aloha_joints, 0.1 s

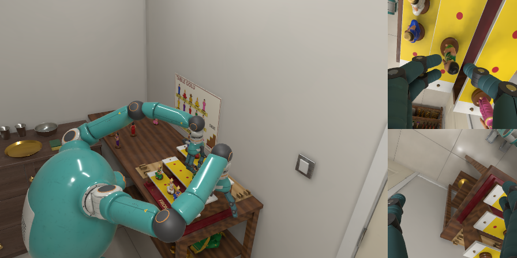R joints 104 101 -62 101 111 -108 -93, 402 -418 1139, 1 0 -100, -53 85 -1, 126, tips 0 -75 145, 12 75 146, -12 74 146. L joints 139 17 -104 53 -48 85 72, 510 -105 1095, 5 1 -100, 97 25 5, 29, tips 0 24 145, 12 -22 146, -12 -23 146. Torso joints 453. Base. Camera -166 -1099 1907, 49 75 -45, 85 -52 5
[2.422, 0.294, -1.815, 0.925, -0.843, 1.481, 1.252, 0.23, 0.000, 0.024, 0.145, 0.012, -0.022, 0.146, -0.012, -0.023, 0.146, 1.809, 1.754, -1.082, 1.758, 1.937, -1.890, -1.615, 1.00, 0.000, -0.075, 0.145, 0.012, 0.075, 0.146, -0.012, 0.074, 0.146, 0.453, 0.000, 0.000, 0.000]

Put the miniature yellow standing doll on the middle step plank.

[2.451, 0.312, -1.796, 0.898, -0.833, 1.537, 1.217, 0.24, 0.000, 0.024, 0.145, 0.012, -0.022, 0.146, -0.012, -0.024, 0.146, 1.809, 1.753, -1.082, 1.758, 1.936, -1.891, -1.614, 1.00, 0.000, -0.076, 0.145, 0.012, 0.074, 0.146, -0.012, 0.074, 0.147, 0.453, 0.000, 0.000, 0.000]
